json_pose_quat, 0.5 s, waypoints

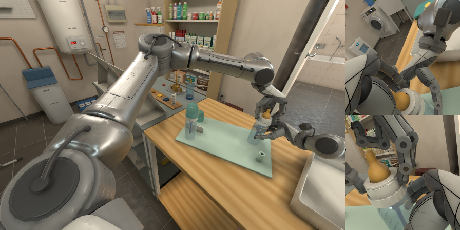R 723 62 79, -12 80 -58, 99 17 2, 47, tips 13 19 134, 25 82 135, 7 83 135, -11 80 131. L 722 61 163, 1 1 -100, -55 83 0, 43, tips 14 -20 134, 26 -79 135, 7 -80 135, -11 -46 60. Base. Camera 122 57 500, 61 54 -58, 66 -75 0
{"right": {"position": [0.723, 0.062, 0.079], "rotation": [0.343, -0.571, -0.682, -0.301], "gripper": 0.047, "thumb": [0.013, 0.019, 0.134], "index": [0.025, 0.082, 0.135], "middle": [0.007, 0.083, 0.135], "ring": [-0.011, 0.080, 0.131]}, "left": {"position": [0.722, 0.061, 0.163], "rotation": [0.004, -0.288, 0.958, 0.003], "gripper": 0.043, "thumb": [0.014, -0.020, 0.134], "index": [0.026, -0.079, 0.135], "middle": [0.007, -0.080, 0.135], "ring": [-0.011, -0.046, 0.060]}, "base": [0.000, 0.000, 0.000]}

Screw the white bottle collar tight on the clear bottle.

{"right": {"position": [0.723, 0.062, 0.077], "rotation": [0.343, -0.570, -0.683, -0.301], "gripper": 0.033, "thumb": [0.016, 0.056, 0.124], "index": [0.023, 0.062, 0.130], "middle": [0.007, 0.071, 0.132], "ring": [-0.010, 0.075, 0.130]}, "left": {"position": [0.722, 0.062, 0.163], "rotation": [-0.003, -0.215, 0.976, -0.001], "gripper": 0.028, "thumb": [0.015, -0.048, 0.127], "index": [0.024, -0.066, 0.132], "middle": [0.007, -0.067, 0.131], "ring": [-0.011, -0.046, 0.061]}}
